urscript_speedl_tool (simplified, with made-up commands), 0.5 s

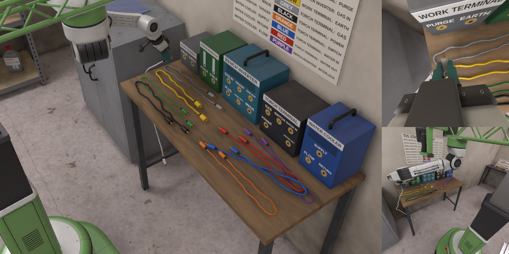R -140 1181 1760, 30 93 20, 56 -1 -83, 14. Base. Camera 2085, -1 68 73, 100 2 0

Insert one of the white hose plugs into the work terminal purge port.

speedl(in_tool([0.047, 0.006, 0.060, 0.01, -0.01, 0.01]), a=5)
rq_move(255)
set_base([0.000, -0.001, 0.000])
